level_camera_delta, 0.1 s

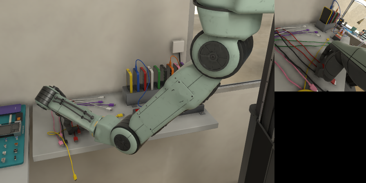R -248 763 1092, -10 98 17, 85 0 53, 6, tips 22 39 129, 24 74 131, 8 52 89, -14 48 80. Camera 1612, 0 47 88, 100 1 0

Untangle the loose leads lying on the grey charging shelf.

R507504504500500500500t500500500i500501500m500500500r500500499
